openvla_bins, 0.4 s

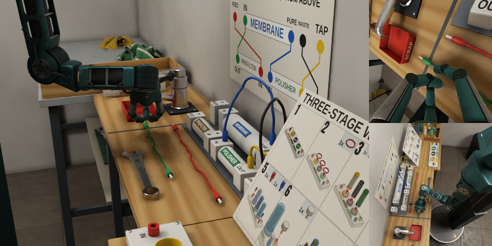R -115 -21 1474, -3 64 77, 12 77 -63, 17, tips 0 17 128, 14 8 152, -14 8 152. Base. Camera 538, -3 -94 -34

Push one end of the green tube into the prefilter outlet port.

126 145 149 128 128 128 28 128 128 129 128 128 128 128 128 128 128 128 128
